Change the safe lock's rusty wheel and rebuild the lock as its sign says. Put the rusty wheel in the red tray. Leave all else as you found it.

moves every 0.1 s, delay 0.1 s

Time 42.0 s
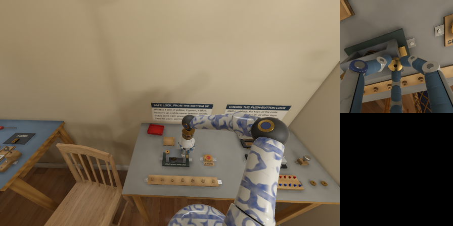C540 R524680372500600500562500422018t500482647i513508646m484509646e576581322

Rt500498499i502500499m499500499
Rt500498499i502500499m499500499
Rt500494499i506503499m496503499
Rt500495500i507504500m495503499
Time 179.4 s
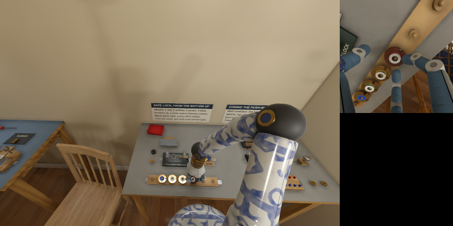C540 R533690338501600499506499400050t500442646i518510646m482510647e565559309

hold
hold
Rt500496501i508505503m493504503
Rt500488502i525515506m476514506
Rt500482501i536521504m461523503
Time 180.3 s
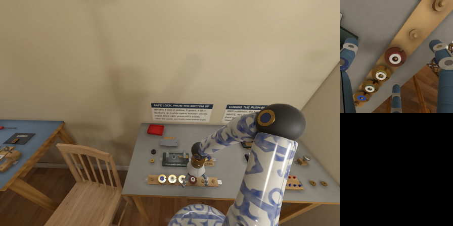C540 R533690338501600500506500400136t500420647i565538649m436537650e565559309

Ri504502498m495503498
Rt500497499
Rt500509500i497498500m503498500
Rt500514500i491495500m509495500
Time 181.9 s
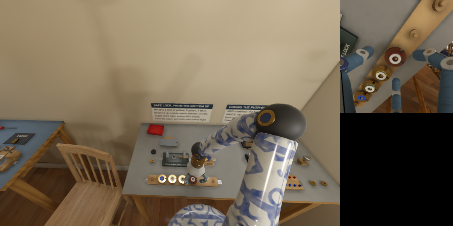C540 R533690338501600500506500400074t500448647i535520643m462521645e565559309

Rt500511493i490495493m510495491
Rt500512489i492495497m509495495
Rt500512488i497498499m504498498
Rt500511492i497498500m504497499
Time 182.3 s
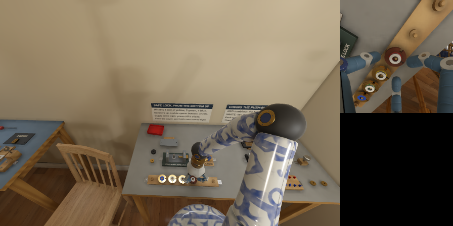C540 R533690338501600500506500400044t500464638i523513633m476514633e565559309

Rt500508496m503498500
Rt500506499
Rt500502501m501500500
Rt500497501i494497497m506497497
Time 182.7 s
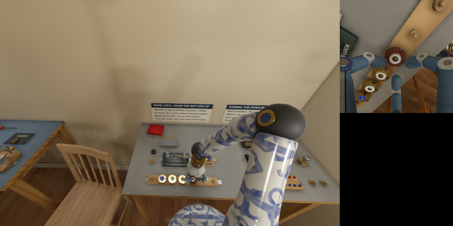C540 R533690338501600500506500400034t500473632i521512633m479512633e565559309

Rt500502500i499500500m501500500
Ri501501500m499500500
hold
Rm498501501
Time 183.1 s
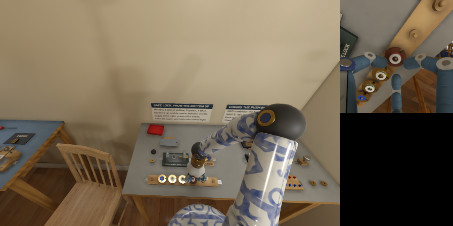C540 R533690338501600500506500400030t500475633i519511632m481511632e565559309

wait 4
R500503500
R500508500
R500512501501500500500
R500514501
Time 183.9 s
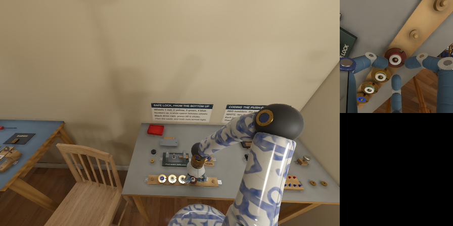C540 R533692338501600500506500400032t500476633i521512632m479512633e564560311

R499512500
R500508500
hold
hold
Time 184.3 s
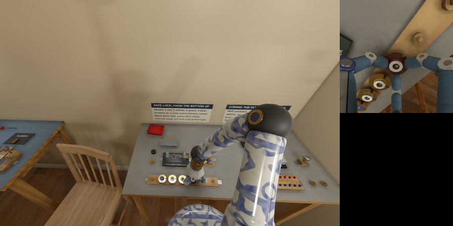C540 R533697338501600500506500400032t500476633i521512632m479512633e563562314

hold
Rt500505500i496498500m504498500
hold
Rt500505500i496498500m505497500
Rt500504500i496497500m505497500
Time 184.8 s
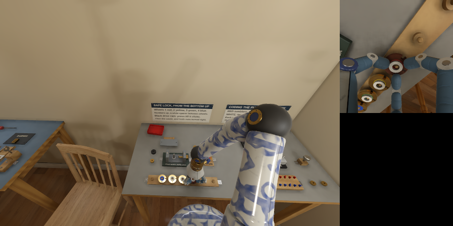C540 R533697338501600501506500400026t500480633i518511632m482511633e562562315

Rt500503500i496497500m504497500
Rt500504500i496497500m505497500
Rt500504500i496498500m505497500
Rt500501498i498499498m503499498
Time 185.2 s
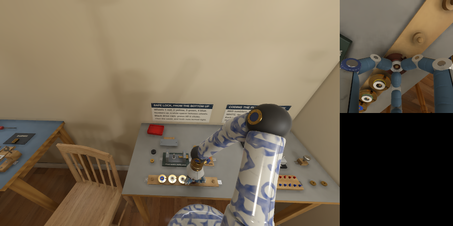C540 R533697338501600501506500400017t500483633i515508633m486508633e562562315

Ri497498497
Rm503498496
hold
Ri497499498m503499498
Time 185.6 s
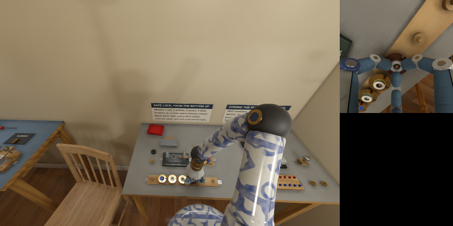C540 R533697338501600501506500400017t500483633i515508633m486508633e562562315

hold
R500499500
R500496500
R500491500
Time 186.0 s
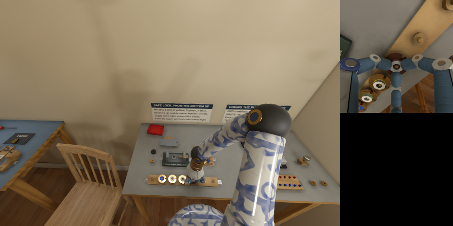C540 R533697338501600501506500400017t500483632i515508632m486507633e562562315

R500486500
R501481501
R502478502
R505480505
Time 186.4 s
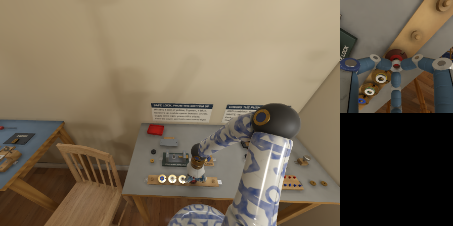C540 R533691338501600501506501400017t500483632i515508632m486507633e564559310

R508485510
R512490515
R515494519
R520498523
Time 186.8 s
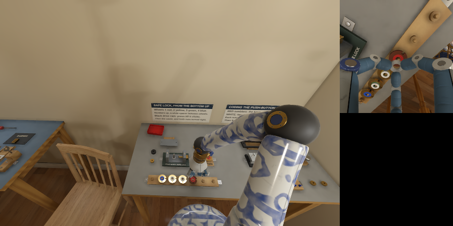C540 R537684342501600501506500400017t500483632i515508632m486507633e568557305

R524500529
R527500532500500499500
R528500534
R528500533
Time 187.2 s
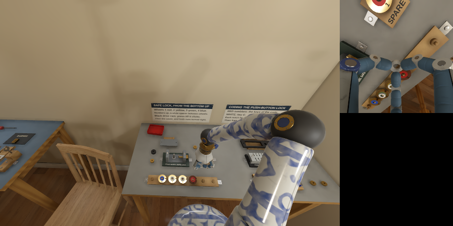C540 R546684354501600500506500400017t500483632i515508632m486507633e575562307

R528500533
R525500530
R521500525
R516499519
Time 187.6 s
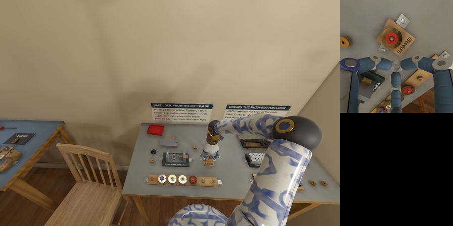C540 R558684367501600500506499400017t500483632i515508632m486507633e581569310

R511499512
R506500506
R502500503
hold
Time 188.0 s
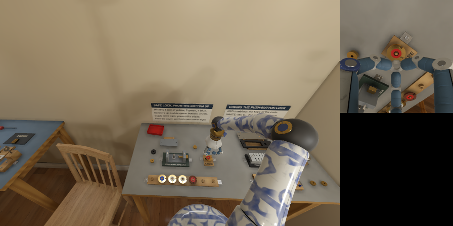C540 R563684373502600500506500400017t500483632i515508632m486507633e583573311

hold
hold
R499502499
R498506499
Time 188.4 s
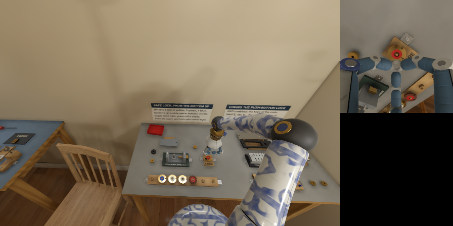C540 R563684373502600500506500400017t500483632i515508632m486507633e583573312

R498512498
R498518498
R499520498
R499519499500500501500
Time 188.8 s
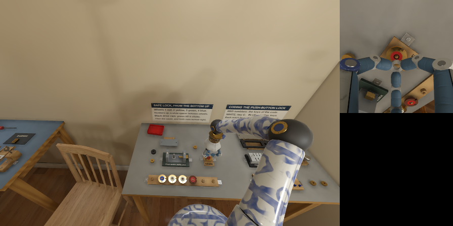C540 R562690373502600500506500400017t500483632i515508632m486507633e582575313

R500515500
R500511500
R500507500
R500505500
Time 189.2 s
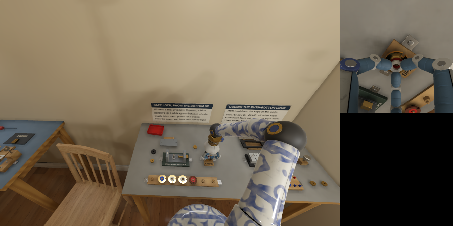C540 R562696373501600500506500400017t500483632i515508632m486507633e583579316

R500503500
hold
hold
hold
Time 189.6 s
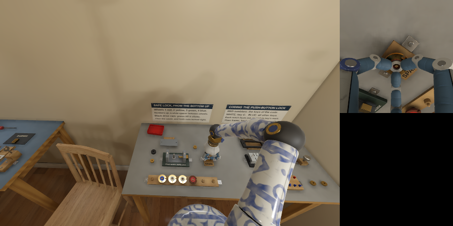C540 R562697372501600500506500400017t500483632i515508632m486507633e583580317

Rt500501500i498499499m502500499
Rt500499500i499500500m501500500
Ri501501500m499501500
R500500500t500498500i502501500m498501500
Rt500497500i503502500m496502500
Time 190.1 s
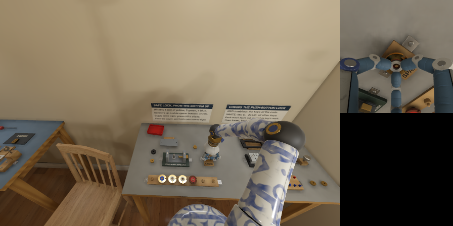C540 R562697372501600500506500400018t500482632i515508632m486508633e583580317

Rt500495500i505503500m494504500
Rm495503500
hold
hold
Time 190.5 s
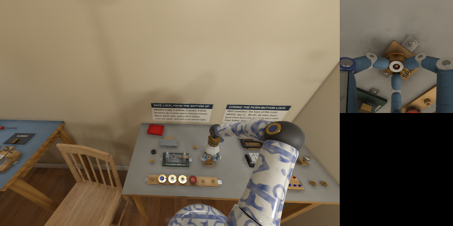C540 R562697373501600500506500400029t500477632i520511632m480511633e583580317

hold
R500496500
R501490500
R501485500
R501483499
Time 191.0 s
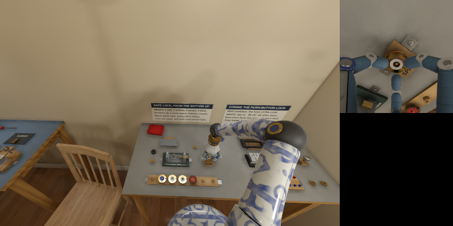C540 R563694373501600500506500400031t500477632i520512632m480511633e583579316

R501487499
R501493500
hold
hold
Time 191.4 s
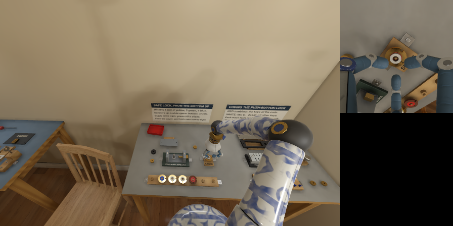C540 R563690372501600500506500400031t500477632i520512632m480511633e583575314

hold
Rt500498502i502501502m498501502
Rt500485511i513507511m487508511
Rt500469515i531518516m469518516
Rt500450512i543525512m457525512
Ri538522503m462522503
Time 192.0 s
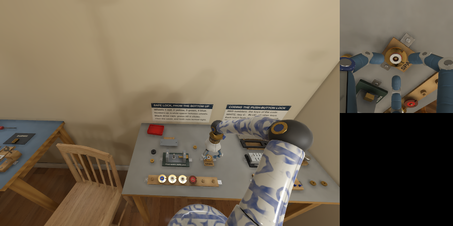C540 R563690372501600500506500400060t500462643i533519643m467519644e583576314

Rt500472498
hold
Ri503502499
hold
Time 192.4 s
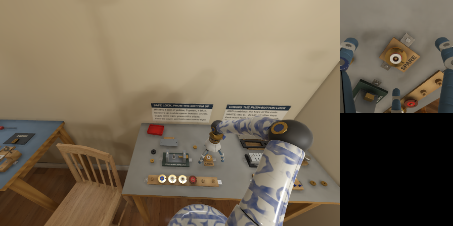C540 R563690372501600500506500400142t500419647i570540647m430540647e583576314

Ri498499501m501500500
Ri493496503m507496503
hold
Rt500499499i493496502m507496502
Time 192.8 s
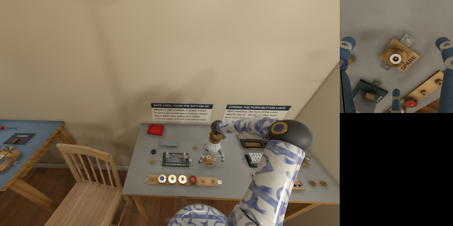C540 R563690372501600500506500400142t500418646i569539647m431540647e583576314

Ri493496502m507496502
Ri493496502m507496502
Rt500501500i493496502m507496502
Rt500502501i493496502m507496502
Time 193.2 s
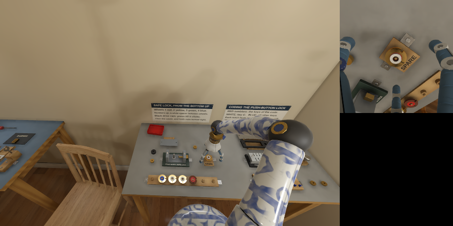C540 R563690372501600500506500400134t500417645i561535650m439535650e583576314

Rt500503501i493496501m507496501
Rt500503501i493496501m507496501
Ri493496501m507496501
Rt500502501i493496501m507496501
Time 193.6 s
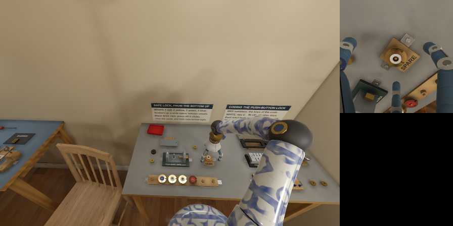C540 R563690372501600500506500400118t500420646i552530652m448530652e583576314

Rt500502500i493496500m507496500
R500500497t500502500i493496500m507496500
R500499492i493496500m507496500e503497496
R501498489500500499500t500503500i493496500m507496500e503495494
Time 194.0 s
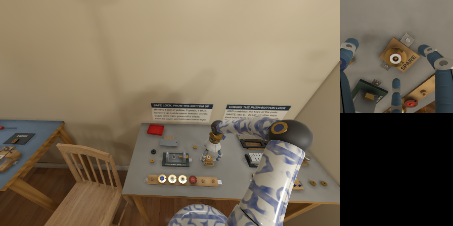C540 R563690372501600500506500400103t500422647i544525652m456525652e583575313

R501498488t500504501i493496500m507496500
R500498491t500504501i493496500m507496500
R500499496t500505500i493496499m507496499
Rt500504500i493496499m507496499
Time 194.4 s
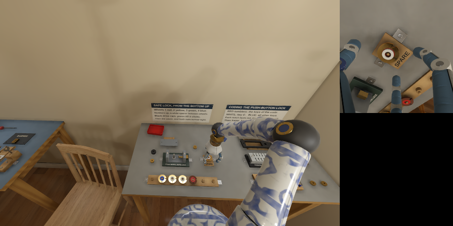C540 R563690368502600500506500400091t500426647i537521652m463521653e584573311

Rt500504500i493496499m507496499
Rt500506500i493496499m507496499
R500502500i493496499m507496499
R500505500t500505500i494497499m505497499
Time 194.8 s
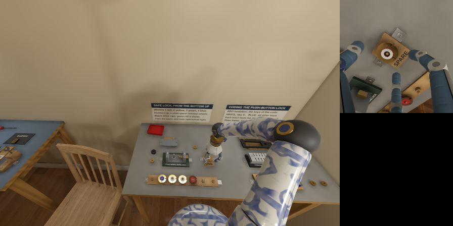C540 R563690367502600500506500400075t500431648i529517652m471517652e584573311

R500510500t500505500i496498499m504498499
R500514500t500505500i498499499m502499499
R500514500500499501500t500505499i499499499m502499499
R500510500i499499499
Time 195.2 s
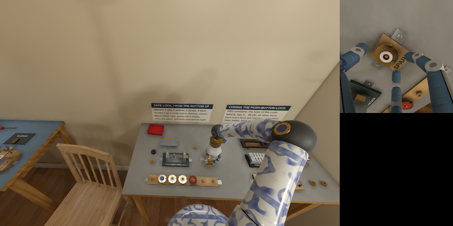C540 R563693367502600500506500400061t500438647i523513650m477513650e584575313

R500506499i499499499m502499499
Ri498499499
R500500500m501499499
Ri498499499m501499499
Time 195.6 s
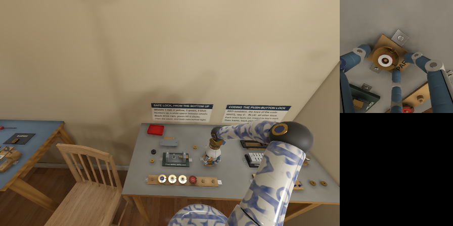C540 R563697367501600500507500400054t500442647i520512649m479512649e585577314

Rm501499499
Rt500507500i491495498m509495498
hold
Rt500506500
Rt500505500i494497499m506497499
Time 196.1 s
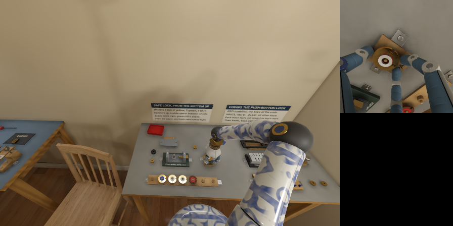C540 R563697367501600500507500400039t500448647i513507647m487508647e585577314

Rt500505500i495497500m505497500
Rt500501500i499500500m505497500
Rt500502500i497498498m503498498
Rt500506499i493495495m506496495
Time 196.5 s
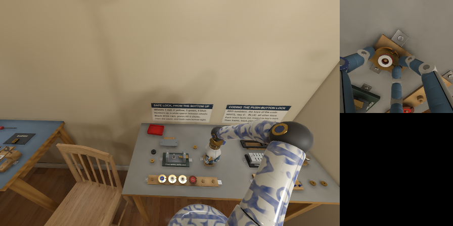C540 R563696367501600500507500400033t500449647i511507647m490506648e585577314

Rt500511499i490493494m508494494
Rt500512499
hold
Ri494493496
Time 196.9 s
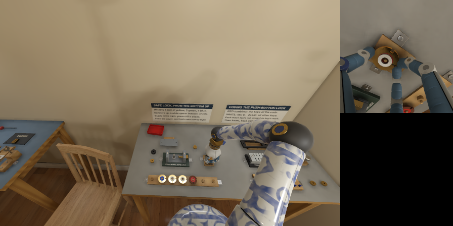C540 R563697367501600500507500400029t500450647i507506645m493505645e585577314

Rt500510499m506494496
hold
hold
R500497500
R500493500i495492496m505493496
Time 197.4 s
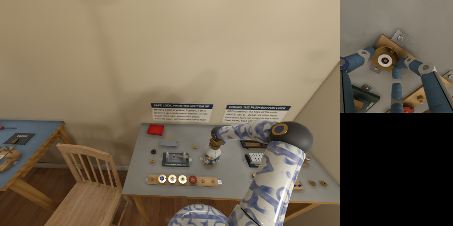C540 R563697367501600500507500400029t500450647i507506646m493505645e585577314

R500487500
R500481500
R499475499
R497473499
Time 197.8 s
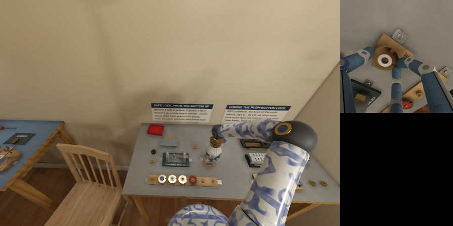C540 R563691367501600500507500400029t500450647i507505646m492505645e584574311

R493475499
R488478499
R484484497i496492496m504493497
R479488496
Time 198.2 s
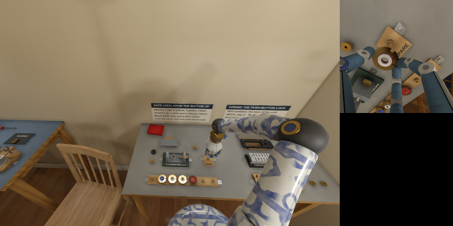C540 R560681367501600500507500400029t500450647i507505646m492505645e582568307

R473494496
R468497496
R461499494
R455499492
